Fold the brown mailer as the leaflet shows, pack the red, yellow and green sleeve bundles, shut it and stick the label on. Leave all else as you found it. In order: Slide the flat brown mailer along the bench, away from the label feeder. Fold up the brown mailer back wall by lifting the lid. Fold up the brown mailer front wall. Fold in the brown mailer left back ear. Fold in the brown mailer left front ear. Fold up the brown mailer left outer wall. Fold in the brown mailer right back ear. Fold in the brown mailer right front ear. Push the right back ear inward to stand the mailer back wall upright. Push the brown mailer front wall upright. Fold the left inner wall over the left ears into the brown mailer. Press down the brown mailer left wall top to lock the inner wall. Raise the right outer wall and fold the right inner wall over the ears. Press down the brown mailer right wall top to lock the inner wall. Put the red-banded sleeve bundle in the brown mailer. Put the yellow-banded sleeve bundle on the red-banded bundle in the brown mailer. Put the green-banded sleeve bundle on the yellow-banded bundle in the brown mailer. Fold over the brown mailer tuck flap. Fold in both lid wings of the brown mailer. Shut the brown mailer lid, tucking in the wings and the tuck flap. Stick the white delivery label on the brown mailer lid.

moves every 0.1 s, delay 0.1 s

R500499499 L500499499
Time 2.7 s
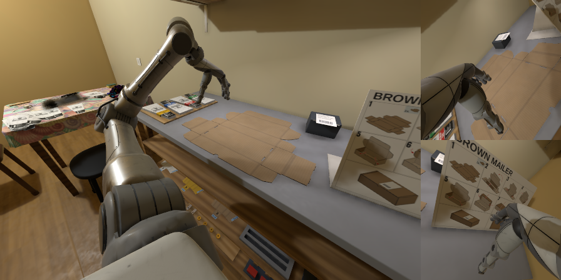C534 R611555287500600500589500546104t509490633i525612635m507613635r489613631e622515195 L503546393500600500411500454104t509510633i525388635m507387635r489387631e420556361 E562534

B498502501
L499499498 B494509505
B488518510
R496498500 B481527514
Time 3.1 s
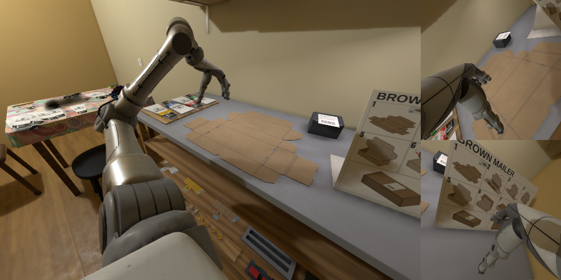C534 R610555287499600500589500546104t509490633i525612635m507613635r489613631e621515195 L503546393499600500411499454104t509510633i525388635m507387635r489387631e421556362 E562534

B475534518
B470541522
B466546526
B463550528
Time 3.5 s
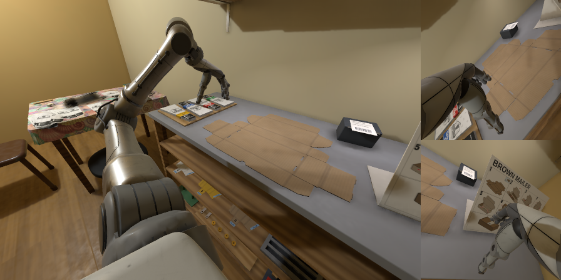C534 R610555287500600500589500546104t509490633i525612635m507613635r489613631e624515193 L503546393500600500411500454104t509510633i525388635m507387635r489387631e424556361 E562534

B461553529
B461554530
B461554530
L501498498 B462552529
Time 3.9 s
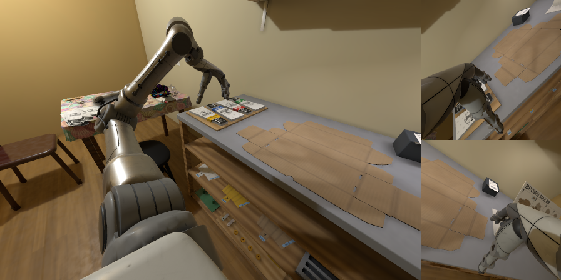C534 R611555287500600500589500546104t509490633i525612635m507613635r489613631e625515192 L503547392500600500411500454104t509510633i525388635m507387635r489387631e425556360 E562534

B464548527
B468543524
B473537521
B478531517
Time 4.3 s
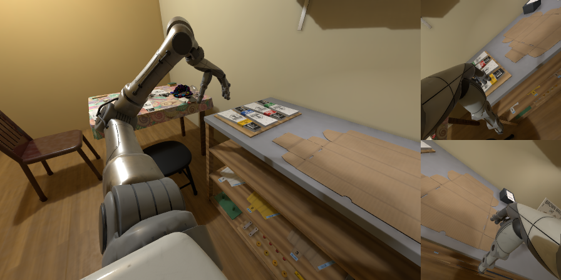C534 R611554287500600500589500546104t509490633i525612635m507613635r489613631e625515192 L504546392500600500411500454104t509510633i525388635m507387635r489387631e424556360 E562534

B484523512
B490514508
hold
hold
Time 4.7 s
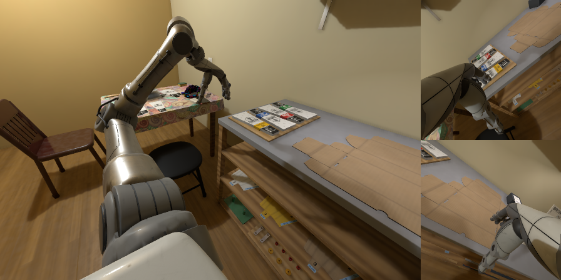C534 R611555287500600500589500546104t509490633i525612635m507613635r489613631e623515194 L504547392500600500411500454104t509510633i525388635m507387635r489387631e422555361 E562534

hold
hold
hold
hold
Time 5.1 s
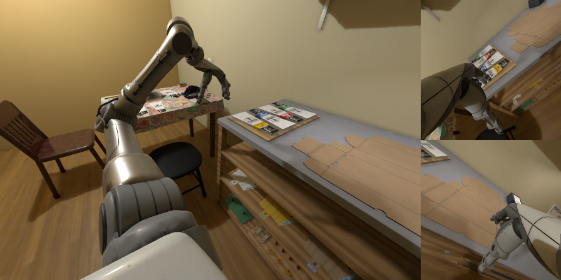C534 R611555287500600500589500546104t509490633i525612635m507613635r489613631e622515195 L503546393500600500411500454104t509510633i525388635m507387635r489387631e420556361 E562534

hold
hold
hold
hold
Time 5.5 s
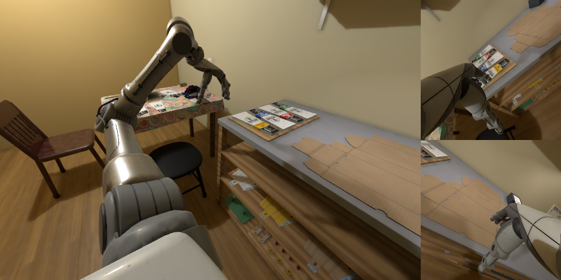C534 R611555287500600500589500546104t509490633i525612635m507613635r489613631e622515195 L503546392500600500411500454104t509510633i525388635m507387635r489387631e420556361 E562534

hold
R500497499 L500496499
R500493499e500495501 L500493498e500493500
R499489498e500490501 L499489498e500489500
R499485498e501486501 L499485498e500486500
R499482498e501483502 L499481499e500482500
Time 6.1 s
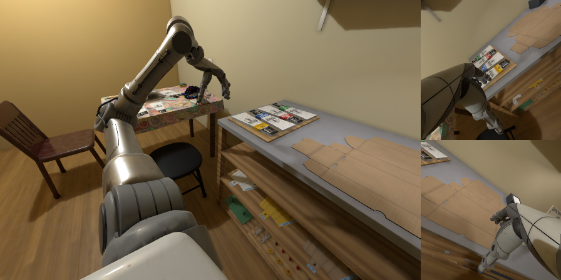C534 R611554287500600500589500546104t509490633i525612635m507613635r489613631e622514195 L503546392500600500411500454104t509510633i525388635m507387635r489387631e420555361 E562534

R500479499e500480502 L500478499e500478500
R500476499e499478501 L500476498e501477501
R500472499e498477501 L499472498e502475501
R499476498e499480501 L499475499e501477501
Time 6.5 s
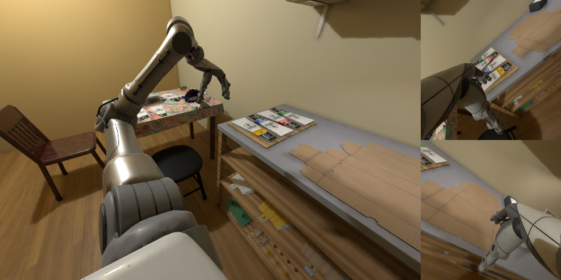C534 R611554287500600500589500546104t509490633i525612635m507613635r489613631e622514195 L503546392500600500411500454104t509510633i525388635m507387635r489387631e421555361 E562534

R499480498e500482501 L500479499e501480501
R500482499e501483502 L500482499e500482500
R500479499e500480502 L500479498e500479500
R499479498e500480501 L499479498e500479500
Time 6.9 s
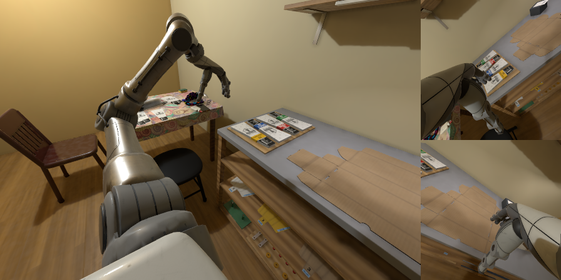C534 R611553287500600500589500546104t509490633i525612635m507613635r489613631e621514195 L503545393500600500411500454104t509510633i525388635m507387635r489387631e421554362 E562534

R499478498e500480501 L499478498e500479500
R499480498e500481502 L499479498e500480500
R500479499e500481502 L500478499e501479500
R500479499e500481502 L500478499e501479500
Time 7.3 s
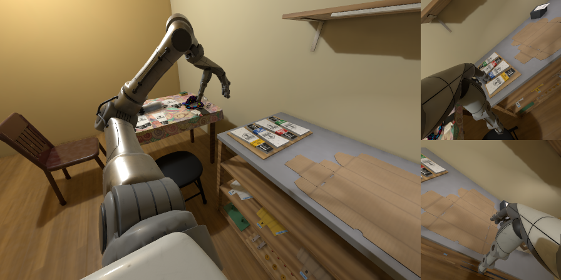C534 R611553287500600500589500546104t509490633i525612635m507613635r489613631e621514195 L503545392500600500411500454104t509510633i525388635m507387635r489387631e421555362 E562534

R500479499e500481502 L500479498e500479500
R499480498e500481501 L499480498e500480500
R499480498e500481501 L499480498e500481500
R499480498e500481502 L499479499e500480500
